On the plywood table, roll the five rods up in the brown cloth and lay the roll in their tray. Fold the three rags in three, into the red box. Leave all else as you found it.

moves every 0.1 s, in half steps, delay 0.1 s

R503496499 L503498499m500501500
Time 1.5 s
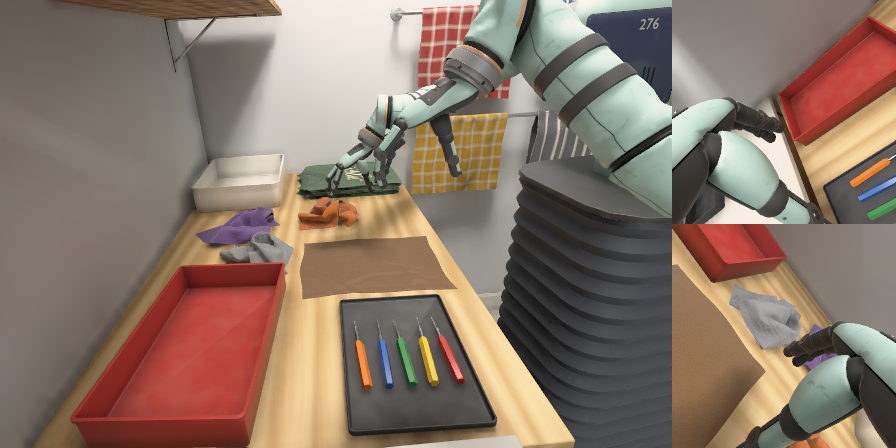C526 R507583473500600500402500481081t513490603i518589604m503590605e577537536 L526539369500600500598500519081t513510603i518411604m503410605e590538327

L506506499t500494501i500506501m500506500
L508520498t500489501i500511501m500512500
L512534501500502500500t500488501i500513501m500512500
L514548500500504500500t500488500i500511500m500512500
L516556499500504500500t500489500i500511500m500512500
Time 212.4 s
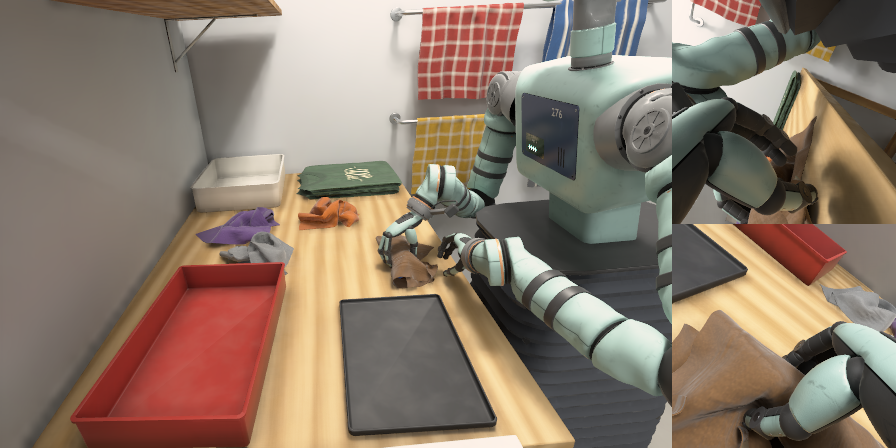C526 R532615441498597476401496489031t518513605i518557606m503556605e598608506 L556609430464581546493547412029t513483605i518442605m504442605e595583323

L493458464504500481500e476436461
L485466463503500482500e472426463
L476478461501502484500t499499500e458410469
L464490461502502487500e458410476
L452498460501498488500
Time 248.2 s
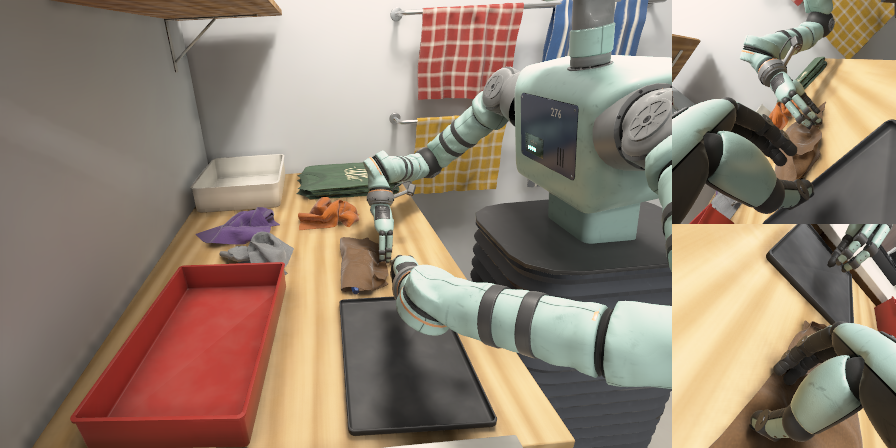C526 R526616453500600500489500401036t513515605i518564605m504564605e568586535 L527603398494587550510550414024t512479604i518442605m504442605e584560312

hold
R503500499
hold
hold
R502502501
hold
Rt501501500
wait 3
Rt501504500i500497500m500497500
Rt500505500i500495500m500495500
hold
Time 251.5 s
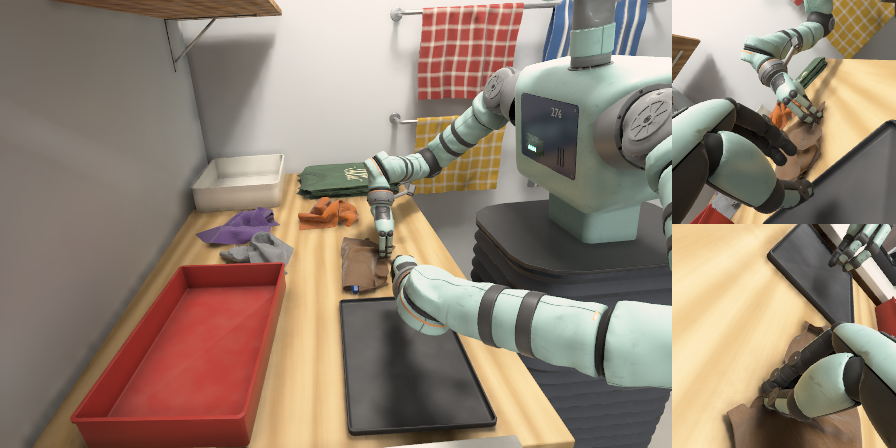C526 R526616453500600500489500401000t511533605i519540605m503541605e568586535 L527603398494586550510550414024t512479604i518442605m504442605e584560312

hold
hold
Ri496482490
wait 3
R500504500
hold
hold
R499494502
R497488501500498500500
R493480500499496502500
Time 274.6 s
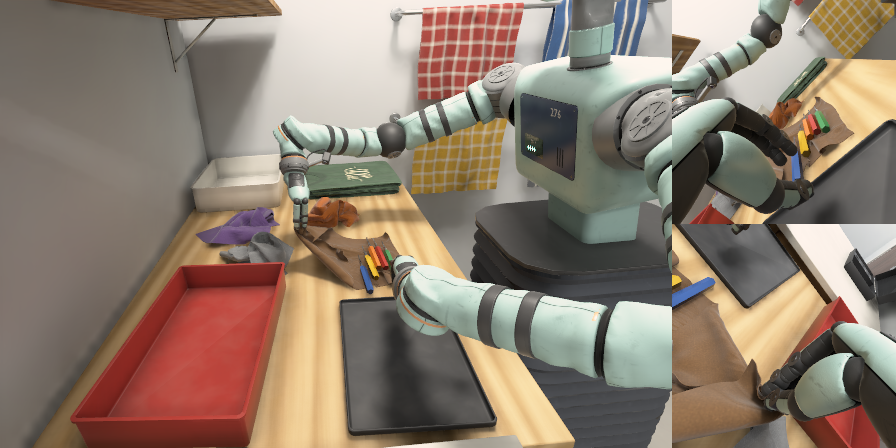C526 R478592447495600499509500400000t510533605i518539604m503542605e536561509 L527603398494586550510550414024t512479604i518442605m504442605e585560312

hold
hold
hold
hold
L498498506492500497500t500502500i500499500m500499500
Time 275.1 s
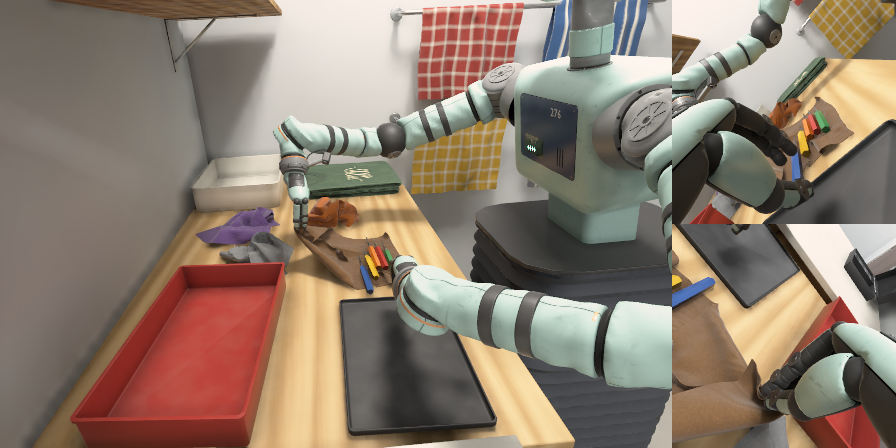C526 R478592447495600499509500400000t510533605i518539604m503542605e536561509 L527603398494586550510550414024t512479604i518442605m504442605e585560312

L494498508485500497500t500507500i500493500m500493500
L492500512478500497500t500513500i500487500m500488500
L490500515471500497500m500489500
L487500515468500497500
L488500514468500497500
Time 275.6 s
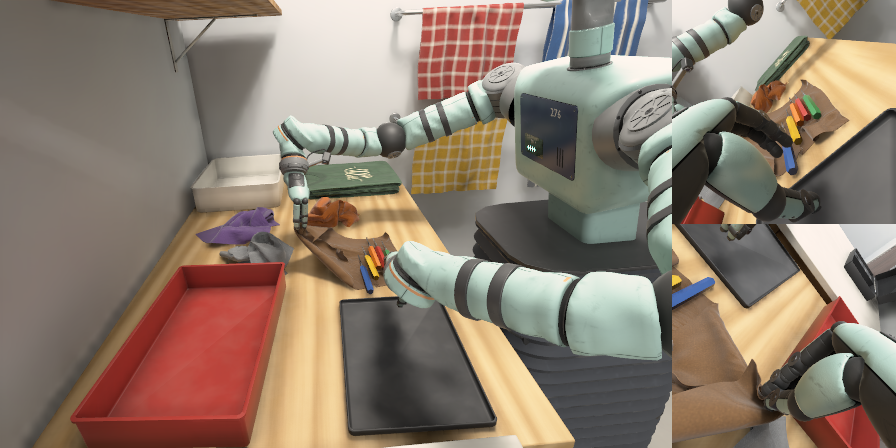C526 R478592447495600499509500400000t510533605i518539604m503542606e536561509 L525605400497595532511532406047t512490604i518430605m503431605e577553314

L488500514471500497500
L487500515471500497500
L487500515468500497500
L487500515468500497500e449468538
L487502515469498496500e449470542
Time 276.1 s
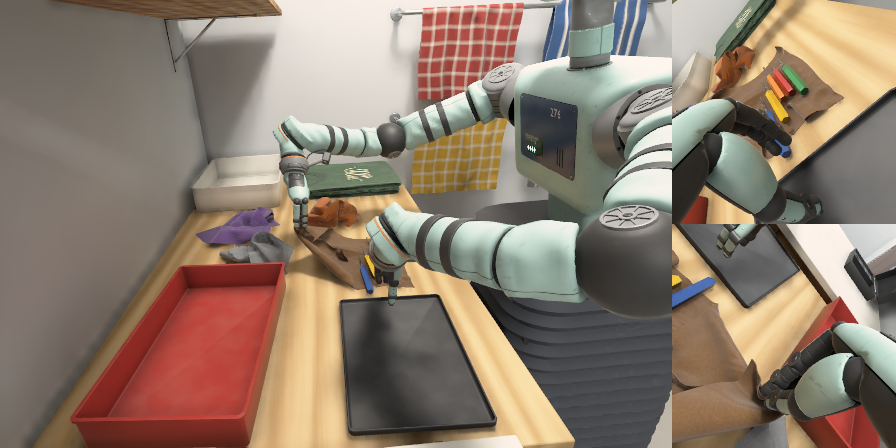C526 R478592447495600499509500400000t510533605i518539604m503542606e536561509 L520606403500600503512503401050t512492604i518429605m503429605e563544321

L490504515471500497500
L489512512475500497500
L492518512480500498500
L497522508
L502520504497500501500
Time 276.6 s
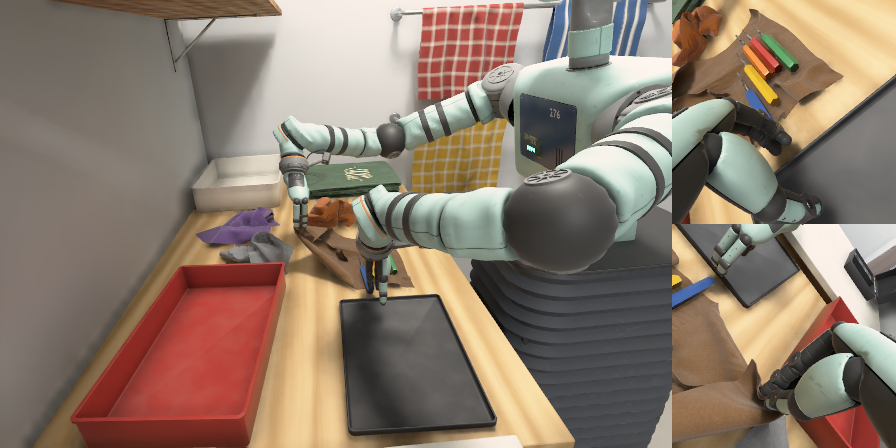C526 R478592448495600499509500400000t510533605i518539604m503542606e536561509 L517610406503598480512480403050t512492604i518429605m503429605e552539331

L503510499
hold
hold
hold
hold
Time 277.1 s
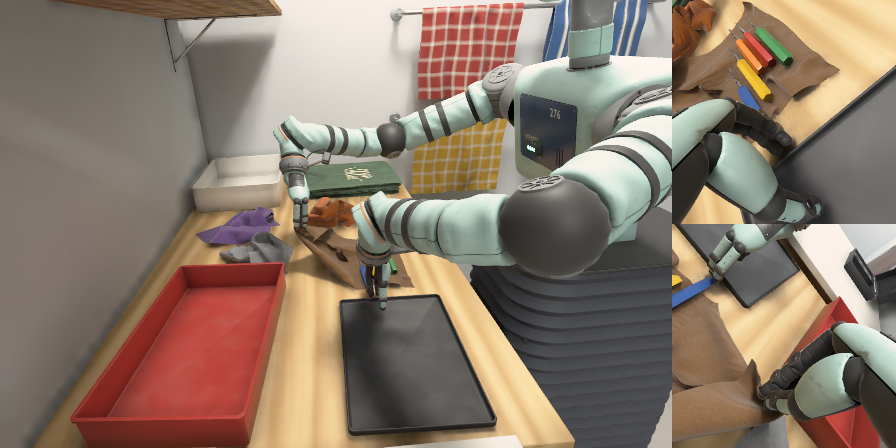C526 R478592448495600499509500400000t510533605i518539604m503542606e536561509 L517613406503598480512479403050t512492604i518429605m503429605e551541332

L501498506
L502498511
L503496514
L501496516
L500498517
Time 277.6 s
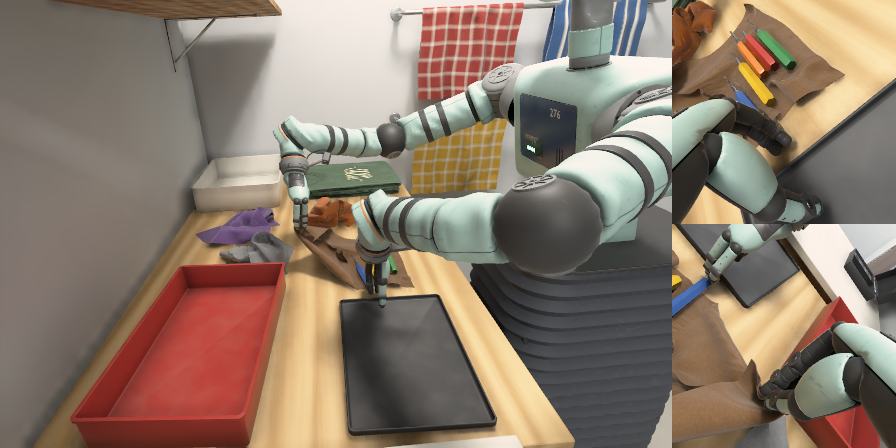C526 R478592448495600499509500400000t510533605i518539604m503542606e536561509 L517613408503598480512479403050t512492604i518429605m503429605e550541334

L499498519
L500496517
L502496518
L502498518
L502498518
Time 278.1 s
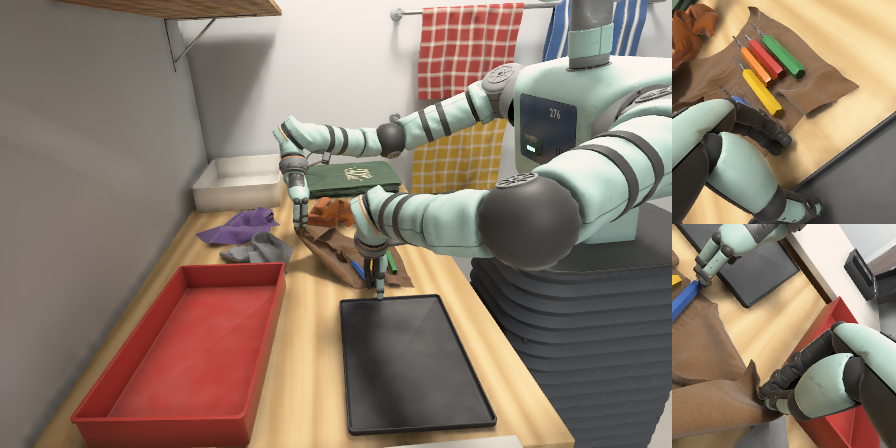C526 R478592448495600499509500400000t510533605i518539604m503542605e536561509 L517613413503598480512479403050t512492604i518429605m503429605e548542337

L502496518
L500496517
L500498517499500502500
L502498518
L502498518
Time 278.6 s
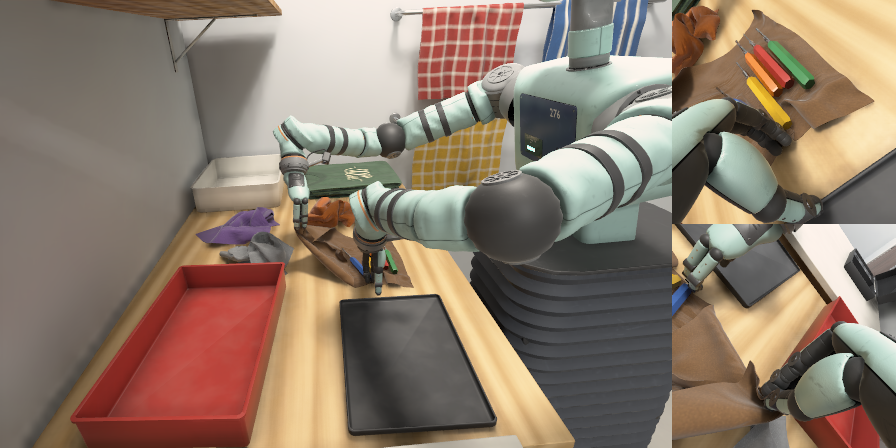C526 R478592448495600499509500400000t510533605i518539604m503542606e536561509 L516613418503598479512479403050t512492604i518429605m503429605e546542341

L500498517
L500496514
L500496510
hold
hold
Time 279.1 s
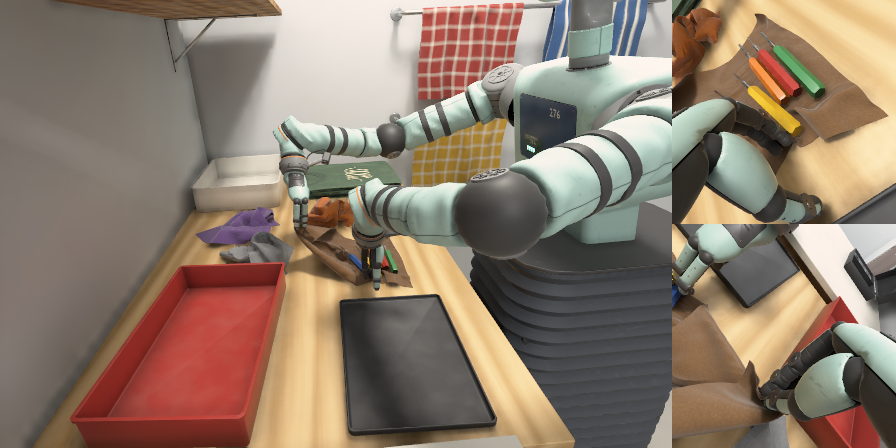C526 R478592448495600499509499400000t510533605i518539604m503542605e536561509 L516613422503598479512479403050t512492604i518429605m503429605e544542345

hold
hold
L506486499
L509472501
L511466520497500501500
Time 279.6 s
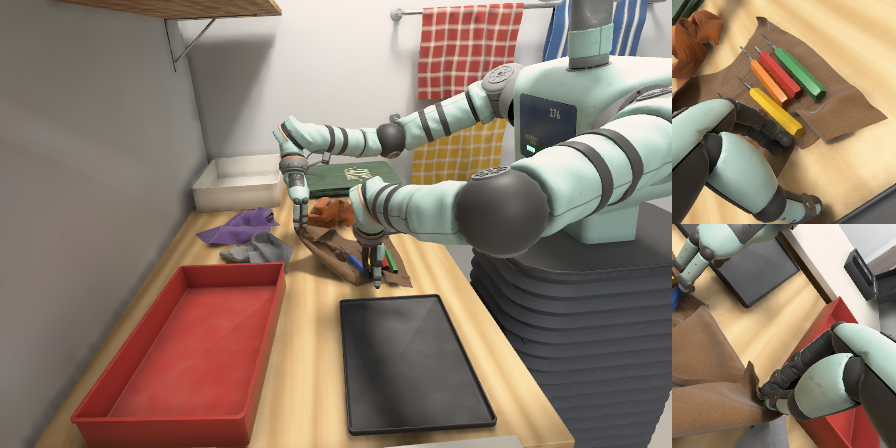C526 R478592448495600499509499400000t510533605i518539604m503542605e536561509 L516611422503598479512479403050t512492604i518429605m503429605e544542344

L513466541493502500500
L513476555
L513488562497500501500
L512494564
L511498561498500499500
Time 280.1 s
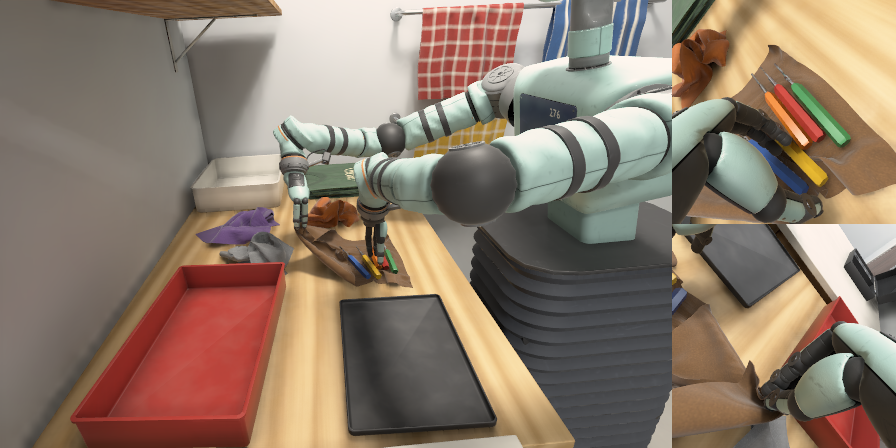C526 R478592448495600499509499400000t510533605i518539604m503542605e536561509 L519605435503597475511475404050t512492604i518429605m503429605e539537354

L511498561
L511498561499500502500
L511498561499500502500
L512500560
L510500546499500502500
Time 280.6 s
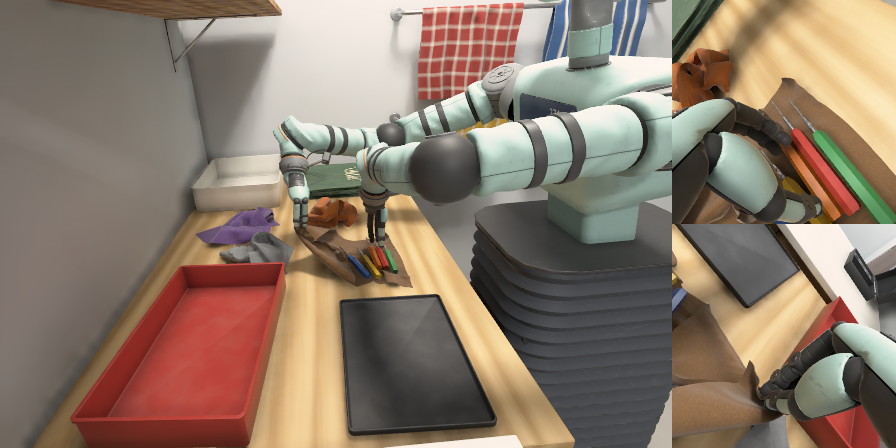C526 R478592448495600499509499400000t510533605i518539604m503542605e536561509 L522606452503596473511473404050t512492604i518429605m503429605e536538371

L507496529
L504496515
hold
hold
hold
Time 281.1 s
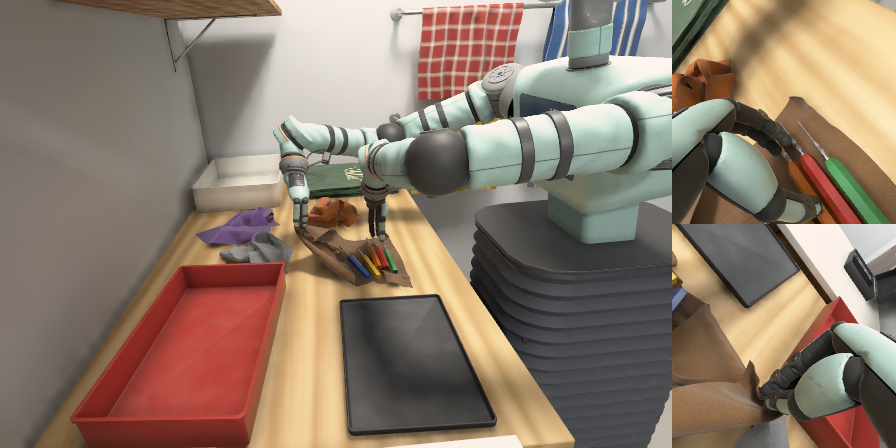C526 R478592448495600499509499400000t510533605i518539604m503542606e536561509 L523606458503596473511473405050t512492604i518429605m503429605e536538379

hold
hold
L502496497
hold
L504498498
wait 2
L501500498
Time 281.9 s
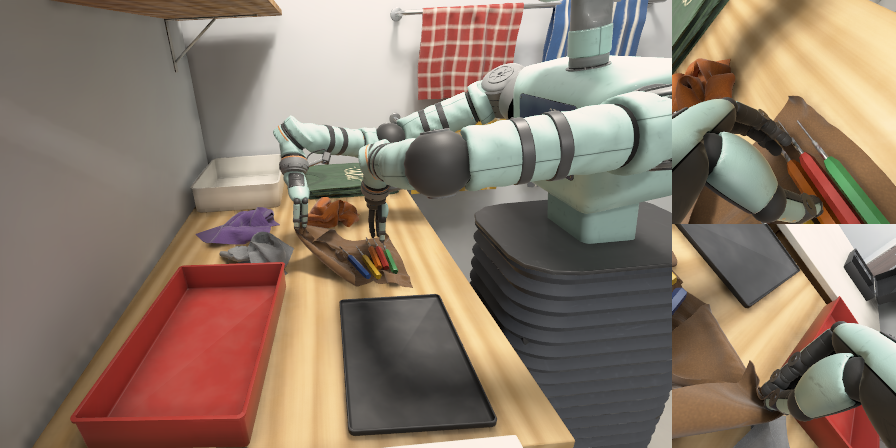C526 R478592448495600499509499400000t510533605i518539604m503542606e536561509 L523606458503596473511473404050t512492604i518429605m503429605e536538378

L501506498
L501512498
L501514498
L501516498500498500500
L501516498
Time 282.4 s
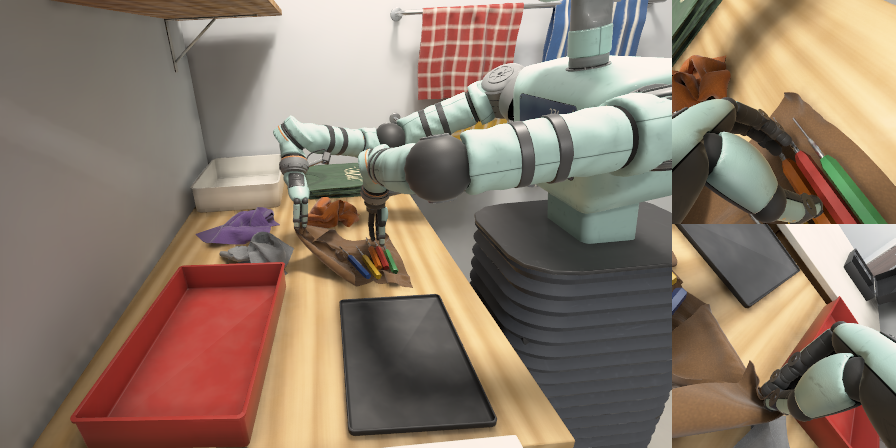C526 R478592448495600499509499400000t510533605i518539604m503542606e536561509 L523609458503596473511473404050t512492604i518429605m503429605e536540378

L501510498e501506506
L501506498500500500500
hold
hold
R503498499
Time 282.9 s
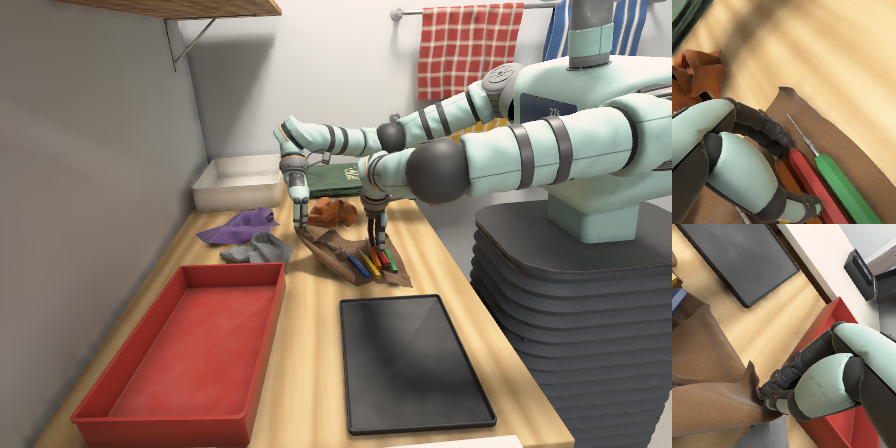C526 R478592448495600499509499400000t510533605i518539604m503542606e536561509 L522612458503596473512473405050t512492604i517430605m503429605e536542379

hold
hold
L502500494498500499500
L502500490i501499500
L503500485
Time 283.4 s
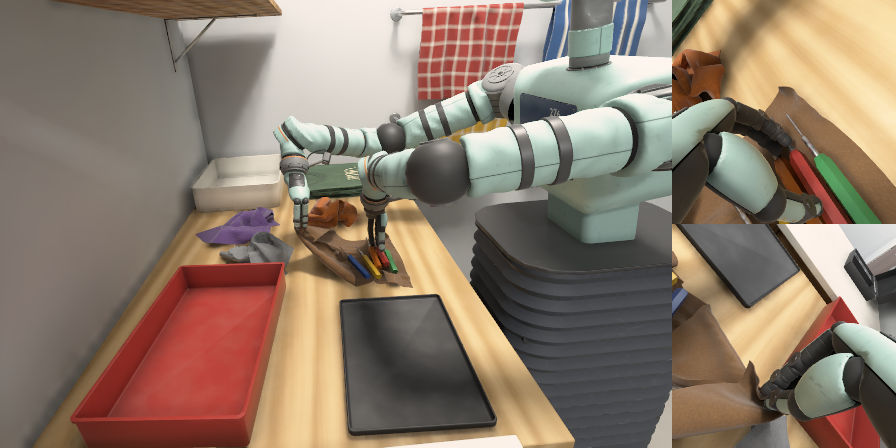C526 R479592448495600499509499400000t510533605i518539604m503542606e536561510 L522612458504596473512473405050t512492604i517430605m503429605e536542379

L504502483
L504502483i500499501
L504502481
L504502481
L504504481
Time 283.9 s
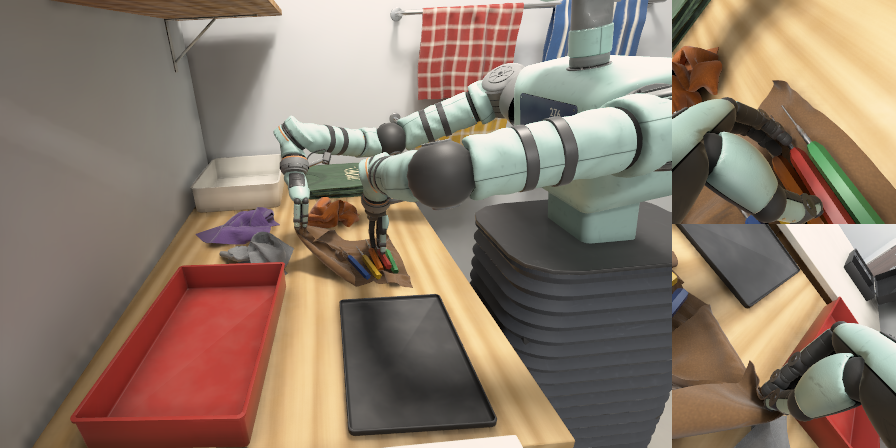C526 R479592448495600499509499400000t510533605i518539604m503542606e536561510 L523612454504596473512473404051t512492604i518429606m503429605e536541375

L503504482
L503504482
L503506482i500501500
L502506487
hold
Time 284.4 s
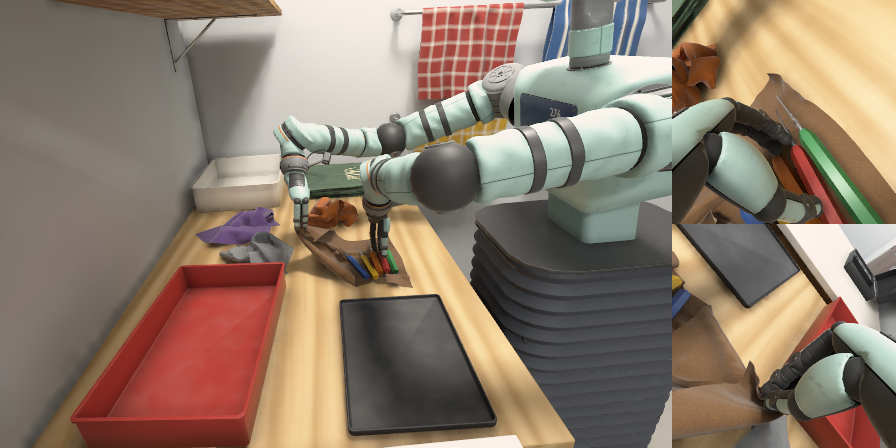C526 R479592448495600499509499400000t510533605i518539604m503542606e536561509 L523612450504596474512473404051t512492604i518429606m503429605e536541371

L502504494
Li500501499
hold
hold
Li499499500
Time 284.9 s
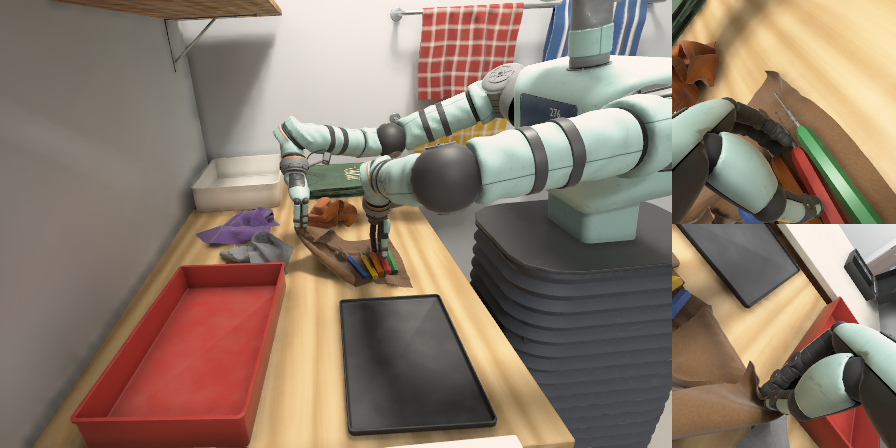C526 R479592448495600499509499400000t510533605i518539604m503542606e536561509 L523612450504596473512473404050t512492604i518431605m503429605e537541371

Li499498501
hold
L502502497
Li500497501
hold
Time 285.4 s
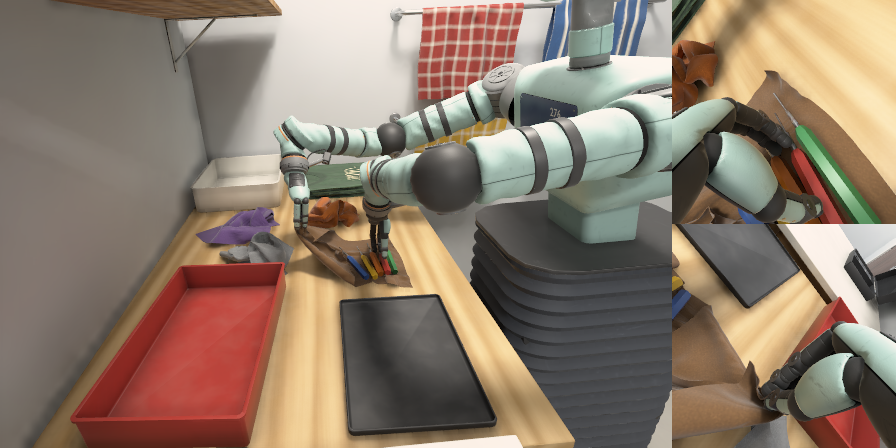C526 R479592448495600499509499400000t510533605i518539604m503542606e536561509 L523612449504596473512473405050t512492604i517431605m503429605e537541371

Li501496500
Li501496500
hold
Li501495500
hold
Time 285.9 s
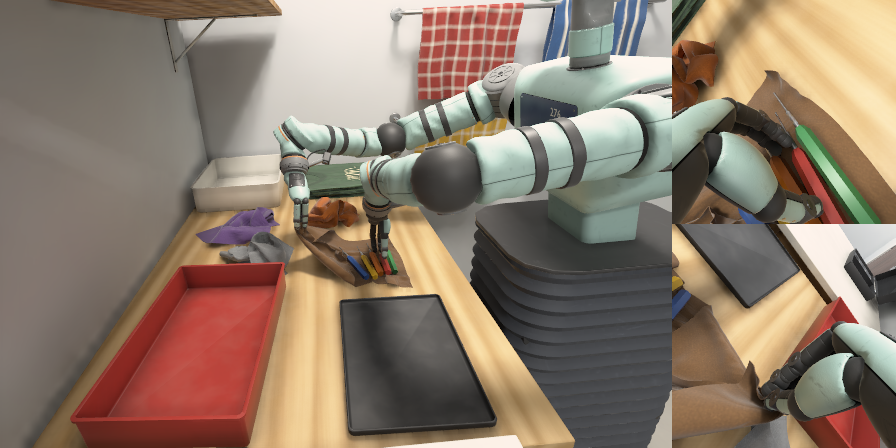C526 R479592448495600499509499400000t510533605i518539604m503542606e536561509 L523612449504596473512473404050t512492604i518431605m503429605e537541371

L502502497
L503498499i500495500
L503494499497502501500
L503492499
L503490499
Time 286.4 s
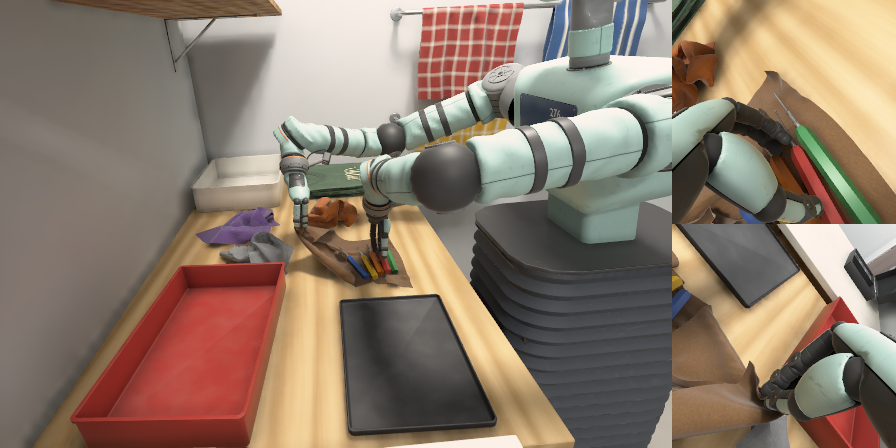C526 R478592448495600499509499400000t510533605i518539604m503542606e536561509 L523611449504596472511472405052t512492604i518427605m503429605e536541371

Li500501500
Li500503500
hold
hold
Li500501500
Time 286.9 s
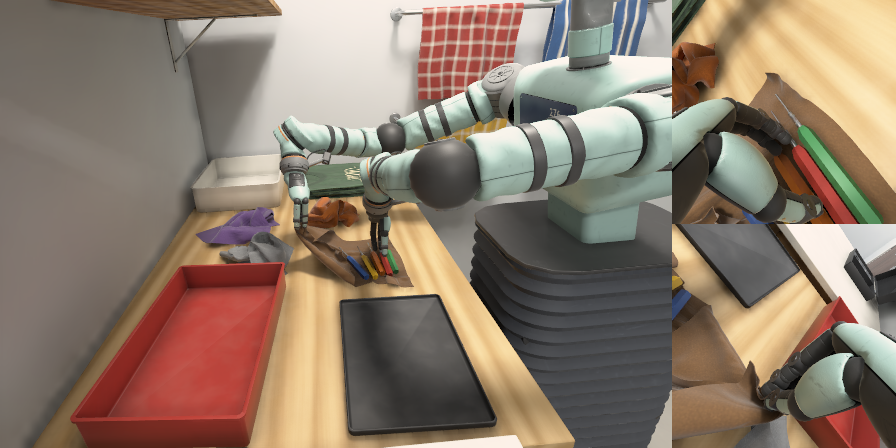C526 R478592448495600499509499400000t510533605i518539604m503542606e536561510 L523611449503596472511472405051t512492604i518428605m503429605e536540371

L503490495502500501500
L506476487506500502500
L509466472513498502500
L514460456519494504500
L519464445519490504500
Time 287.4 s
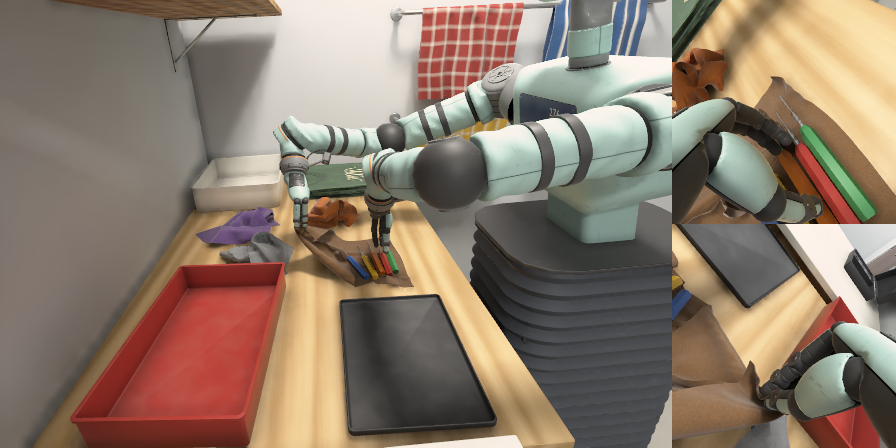C526 R478592448495600499509499400000t510533605i518539604m503542606e536561510 L524606447502597477512477403051t512492604i518429605m503429605e537538365

L523478438517486504500
L524488437515484503500
L523492435515482503500
L524494434514482505500
L526494435514482505500
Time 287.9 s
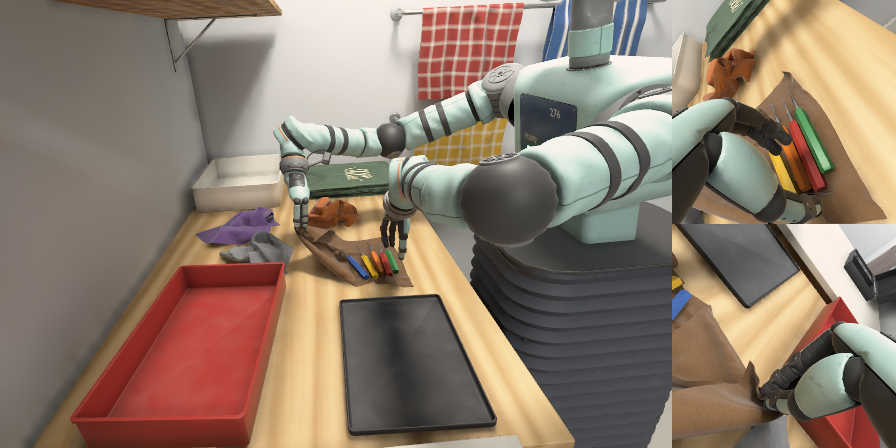C526 R478592448495600499509499400000t510533605i518539604m503542606e536561510 L529601430500600494526494404051t512492604i518429605m503429605e546538340

L524492437514482505500
L524492437514482505500
L524494437514482505500
L523494435514482505500
L521494444512484504500
